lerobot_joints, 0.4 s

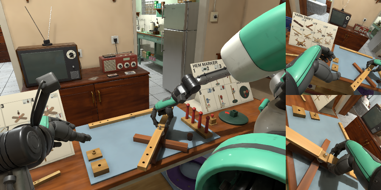R joints 119 63 -113 125 66 -51 50, 485 -145 95, 0 3 -100, 93 38 1, 24, tips 16 28 124, 25 67 125, 7 67 125, -11 42 56, -22 41 51. L joints 28 42 27 125 84 -92 51, 442 262 285, 7 -79 -61, -100 -9 0, 48, tips 15 -15 124, 21 -78 125, 4 -78 125, -12 -79 122, -27 -81 109. Torso joints 190. Base. Camera 62 443 552, 61 -68 -40, -75 -66 -2
{"right_j1.pos": 119.1, "right_j2.pos": 63.2, "right_j3.pos": -113.1, "right_j4.pos": 125.2, "right_j5.pos": 65.8, "right_j6.pos": -51.3, "right_j7.pos": 50.1, "right_grip.pos": 24, "right_thumb_x.pos": 16.3, "right_thumb_y.pos": 28.2, "right_thumb_z.pos": 124.0, "right_index_x.pos": 24.8, "right_index_y.pos": 66.6, "right_index_z.pos": 125.3, "right_middle_x.pos": 7.2, "right_middle_y.pos": 66.8, "right_middle_z.pos": 124.5, "right_ring_x.pos": -10.5, "right_ring_y.pos": 42.4, "right_ring_z.pos": 56.2, "right_little_x.pos": -21.8, "right_little_y.pos": 41.4, "right_little_z.pos": 51.0, "left_j1.pos": 28.5, "left_j2.pos": 42.2, "left_j3.pos": 27.1, "left_j4.pos": 124.6, "left_j5.pos": 84.2, "left_j6.pos": -92.2, "left_j7.pos": 50.8, "left_grip.pos": 50, "left_thumb_x.pos": 15.0, "left_thumb_y.pos": -15.2, "left_thumb_z.pos": 124.4, "left_index_x.pos": 21.0, "left_index_y.pos": -78.4, "left_index_z.pos": 125.2, "left_middle_x.pos": 4.1, "left_middle_y.pos": -78.3, "left_middle_z.pos": 125.4, "left_ring_x.pos": -12.4, "left_ring_y.pos": -78.7, "left_ring_z.pos": 121.6, "left_little_x.pos": -27.5, "left_little_y.pos": -80.7, "left_little_z.pos": 109.3, "t1.pos": 189.5, "forward.pos": 0.0, "left.pos": 0.0, "turn_left.pos": 0.0}

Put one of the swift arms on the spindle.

{"right_j1.pos": 118.5, "right_j2.pos": 63.1, "right_j3.pos": -113.6, "right_j4.pos": 125.2, "right_j5.pos": 64.5, "right_j6.pos": -50.6, "right_j7.pos": 50.8, "right_grip.pos": 9, "right_thumb_x.pos": 21.3, "right_thumb_y.pos": 66.3, "right_thumb_z.pos": 105.9, "right_index_x.pos": 21.1, "right_index_y.pos": 45.0, "right_index_z.pos": 117.3, "right_middle_x.pos": 5.5, "right_middle_y.pos": 47.2, "right_middle_z.pos": 115.7, "right_ring_x.pos": -10.3, "right_ring_y.pos": 42.3, "right_ring_z.pos": 56.3, "right_little_x.pos": -21.1, "right_little_y.pos": 40.6, "right_little_z.pos": 51.6, "left_j1.pos": 28.6, "left_j2.pos": 42.3, "left_j3.pos": 27.1, "left_j4.pos": 124.6, "left_j5.pos": 84.4, "left_j6.pos": -92.2, "left_j7.pos": 50.9, "left_grip.pos": 50, "left_thumb_x.pos": 15.2, "left_thumb_y.pos": -15.1, "left_thumb_z.pos": 124.4, "left_index_x.pos": 21.0, "left_index_y.pos": -77.9, "left_index_z.pos": 125.3, "left_middle_x.pos": 4.1, "left_middle_y.pos": -78.4, "left_middle_z.pos": 124.9, "left_ring_x.pos": -12.5, "left_ring_y.pos": -78.5, "left_ring_z.pos": 121.6, "left_little_x.pos": -27.5, "left_little_y.pos": -80.8, "left_little_z.pos": 109.3, "t1.pos": 188.8, "forward.pos": 0.1, "left.pos": 0.0, "turn_left.pos": 0.0}
